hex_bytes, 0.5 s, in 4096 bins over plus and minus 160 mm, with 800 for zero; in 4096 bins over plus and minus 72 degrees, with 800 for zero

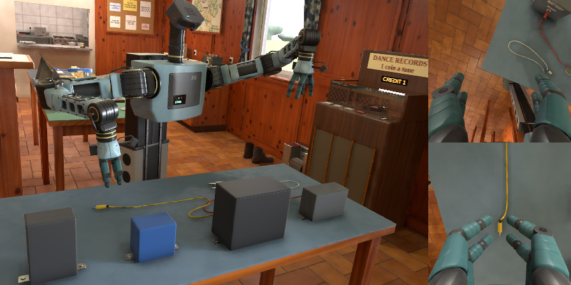R -281 473 1064, 11 99 6, 42 1 -91, 22, tips 19 -19 131, 19 19 131, -19 19 131, -19 -19 131. L 368 215 1477, 0 100 0, -61 0 -79, 112, tips 19 66 131, 19 -66 131, -19 -66 131, -19 66 131. Base. Camera 571, 3 29 96, 100 -9 0

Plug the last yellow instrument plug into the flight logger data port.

7F37F37FD7FE801800CE38008008008008008008008008008008008007E98087F5800802800000800800800800800800800800800800800800805803800
